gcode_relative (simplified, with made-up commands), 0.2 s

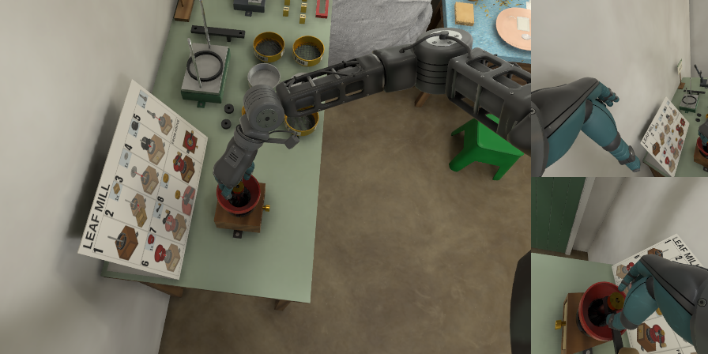R 537 -306 186, 1 0 -100, 57 82 1, 30, tips 15 16 124, 15 78 125, 7 44 74, -10 40 66. L 650 40 703, 3 -33 -94, -77 60 -23, 96, tips 15 12 123, 21 -106 124, 4 -106 125, -13 -107 122. Camera 439 7 1022, 4 -38 -92, -99 -12 1

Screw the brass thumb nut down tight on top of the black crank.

T1 G91 G1 X0.4 Y0.3 Z-0.5 A0.0 B0.0 C0.0 S23.9
T1 M100 (thumb) -0.1 3.1 0.1
T1 M100 (index) 0.8 -5.4 0.7
